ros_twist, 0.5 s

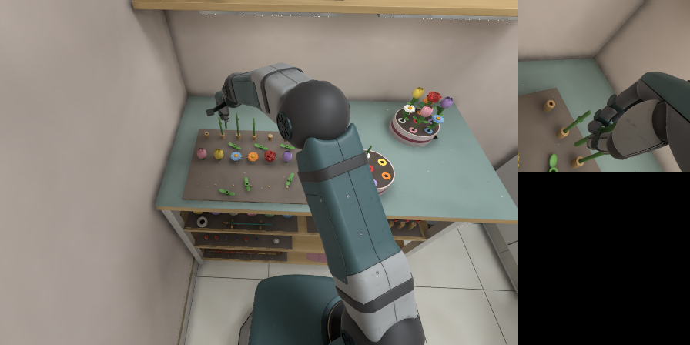R 651 390 172, 3 2 -100, 85 53 4, 0, tips 15 40 125, 24 55 125, 6 55 125. Camera 11 183 790, 56 8 -82, 14 -99 0

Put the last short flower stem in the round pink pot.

twist: {linear: {x: -0.068, y: -0.216, z: 0.063}, angular: {x: 0.00, y: 0.01, z: -0.24}}
gripper: {position: 0.000}
thumb: {thumb_x: 0.000, thumb_y: 0.000, thumb_z: 0.000}
index: {index_x: 0.000, index_y: 0.000, index_z: 0.000}
middle: {middle_x: 0.000, middle_y: 0.000, middle_z: 0.000}
